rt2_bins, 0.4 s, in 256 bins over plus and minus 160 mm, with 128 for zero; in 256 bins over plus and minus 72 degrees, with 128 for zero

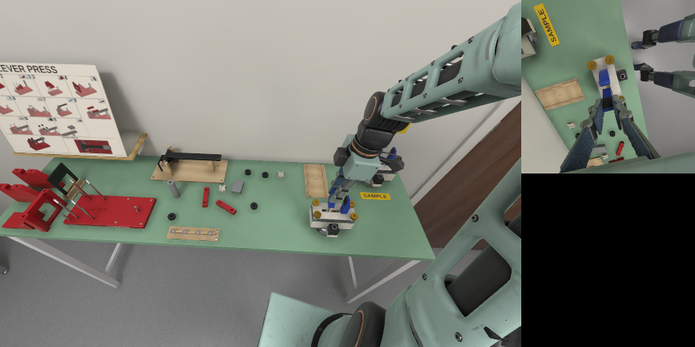R 403 54 183, -1 10 -100, -98 -20 -1, 19. Base. Camera -7 157 712, 61 18 -77, 29 -96 0

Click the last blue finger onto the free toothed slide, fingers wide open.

0 126 130 128 128 128 128 236 128 128 128
